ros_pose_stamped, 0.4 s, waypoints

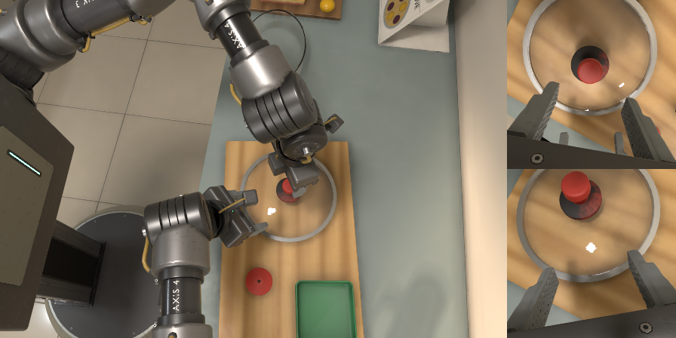R 498 82 96, 45 36 -82, 63 -77 0, 72. L 575 145 152, 0 0 -100, 44 -90 0, 65. Base. Camera 530 -145 909, -4 37 -93, 100 7 -1
right_pose: {position: {x: 0.4976, y: 0.0822, z: 0.0961}, orientation: {x: -0.898, y: -0.321, z: -0.284, w: 0.099}}
right_gripper: {position: 0.0720}
left_pose: {position: {x: 0.5747, y: 0.1445, z: 0.1522}, orientation: {x: 0.975, y: 0.223, z: 0.001, w: 0.002}}
left_gripper: {position: 0.0651}
base: {forward: 0.0000, left: 0.0000, turn_left: 0.000}

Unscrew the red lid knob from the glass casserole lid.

right_pose: {position: {x: 0.5025, y: 0.0879, z: 0.0522}, orientation: {x: -0.898, y: -0.321, z: -0.285, w: 0.099}}
left_pose: {position: {x: 0.5772, y: 0.1471, z: 0.1276}, orientation: {x: 0.974, y: 0.228, z: -0.003, w: 0.001}}
